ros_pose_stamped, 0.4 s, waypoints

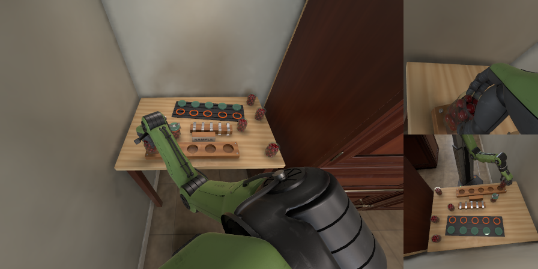R 621 -79 111, -1 0 -100, 97 23 -1, 50, tips 15 13 125, 24 78 126, 7 78 125, -10 43 55. Base. Camera 114 -43 698, 52 -36 -77, -57 -82 0
pose: {position: {x: 0.6213, y: -0.0792, z: 0.1111}, orientation: {x: -0.622, y: -0.783, z: 0.003, w: 0.002}}
gripper: {position: 0.0496}
thumb: {thumb_x: 0.0148, thumb_y: 0.0133, thumb_z: 0.1246}
index: {index_x: 0.0236, index_y: 0.0777, index_z: 0.1256}
middle: {middle_x: 0.0068, middle_y: 0.0781, middle_z: 0.1254}
ring: {ring_x: -0.0099, ring_y: 0.0429, ring_z: 0.0554}
base: {forward: 0.0000, left: 0.0000, turn_left: 0.000}

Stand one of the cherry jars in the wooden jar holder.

pose: {position: {x: 0.6212, y: -0.0779, z: 0.1070}, orientation: {x: -0.621, y: -0.784, z: 0.000, w: 0.003}}
gripper: {position: 0.0343}
thumb: {thumb_x: 0.0158, thumb_y: 0.0313, thumb_z: 0.1216}
index: {index_x: 0.0226, index_y: 0.0697, index_z: 0.1236}
middle: {middle_x: 0.0068, middle_y: 0.0684, middle_z: 0.1228}
base: {forward: 0.0001, left: 0.0000, turn_left: 0.000}
